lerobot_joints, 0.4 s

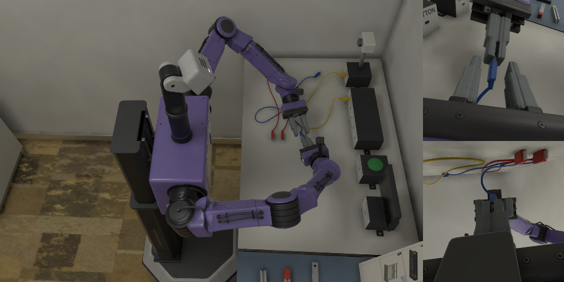R joints 104 4 47 75 49 -52 67, 482 170 849, -24 91 -34, -95 -29 -11, 3. L joints 129 72 21 110 28 -51 70, 472 206 851, 25 -93 -26, -97 -26 0, 34. Torso joints 633. Base. Camera 238 -763 2224, -7 56 -83, 100 4 -6
{"right_j1.pos": 104.2, "right_j2.pos": 3.5, "right_j3.pos": 46.8, "right_j4.pos": 75.5, "right_j5.pos": 49.3, "right_j6.pos": -51.9, "right_j7.pos": 67.4, "right_grip.pos": 4, "left_j1.pos": 128.5, "left_j2.pos": 72.0, "left_j3.pos": 21.2, "left_j4.pos": 110.0, "left_j5.pos": 27.7, "left_j6.pos": -50.8, "left_j7.pos": 70.4, "left_grip.pos": 36, "t1.pos": 633.4, "forward.pos": 0.0, "left.pos": 0.0, "turn_left.pos": 0.0}

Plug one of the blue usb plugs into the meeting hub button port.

{"right_j1.pos": 99.5, "right_j2.pos": 7.4, "right_j3.pos": 54.3, "right_j4.pos": 75.4, "right_j5.pos": 35.5, "right_j6.pos": -49.0, "right_j7.pos": 19.3, "right_grip.pos": 0, "left_j1.pos": 128.5, "left_j2.pos": 71.6, "left_j3.pos": 21.0, "left_j4.pos": 110.3, "left_j5.pos": 27.1, "left_j6.pos": -49.8, "left_j7.pos": 69.9, "left_grip.pos": 36, "t1.pos": 633.4, "forward.pos": 0.1, "left.pos": 0.0, "turn_left.pos": 0.0}
